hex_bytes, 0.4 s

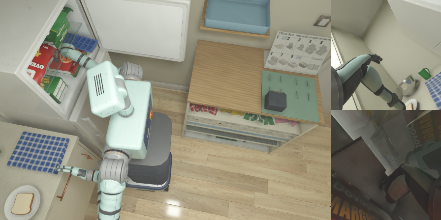R -783 1008 970, -73 56 39, -50 -83 26, 0, tips 18 36 68, 16 33 101, 5 37 62. L -525 1134 202, -88 47 8, 47 88 -4, 81, tips 13 26 94, 17 -104 94, 4 -104 95. Base. Camera 2250, -1 90 44, 100 1 0

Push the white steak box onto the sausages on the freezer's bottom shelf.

7FC7EE7E2800800800F668008008007F88348068007FE80C7FC8027FC800800800000800800800800800800800800800800800800
